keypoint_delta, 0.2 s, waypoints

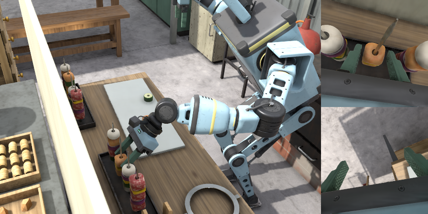R 108 612 1542, 0 100 0, 20 0 -98, 110. L -104 757 757, -65 70 -28, -41 -1 91, 49. Base. Camera 848, 1 59 81, 100 -2 0

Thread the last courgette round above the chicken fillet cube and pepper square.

R500500500 L523483511500500500500500500 B500500500
